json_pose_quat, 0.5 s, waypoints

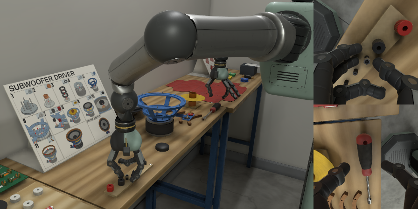R 401 -406 930, -1 0 -100, -100 2 1, 50, tips 0 -35 145, 23 102 129, 0 32 146, -23 100 132. L 431 392 880, -4 -2 -100, 86 50 -4, 21, tips 0 20 145, 23 -15 147, 0 -18 146, -23 20 108. Base. Camera -15 1076 1380, 43 -84 -32, -88 -47 3
{"right": {"position": [0.401, -0.406, 0.930], "rotation": [0.003, 0.699, -0.715, -0.006], "gripper": 0.050, "thumb": [0.000, -0.035, 0.145], "index": [0.023, 0.102, 0.129], "middle": [0.000, 0.032, 0.146], "ring": [-0.023, 0.100, 0.132]}, "left": {"position": [0.431, 0.392, 0.880], "rotation": [0.012, -0.498, -0.867, 0.016], "gripper": 0.021, "thumb": [0.000, 0.020, 0.145], "index": [0.023, -0.015, 0.147], "middle": [0.000, -0.018, 0.146], "ring": [-0.023, 0.020, 0.108]}, "base": [0.000, 0.000, 0.000]}

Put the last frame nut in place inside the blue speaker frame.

{"right": {"middle": [0.000, 0.033, 0.146], "ring": [-0.023, 0.103, 0.128]}, "left": {"position": [0.431, 0.393, 0.881], "gripper": 0.017, "thumb": [0.000, 0.016, 0.145], "index": [0.023, -0.014, 0.147], "middle": [0.000, -0.014, 0.146]}}
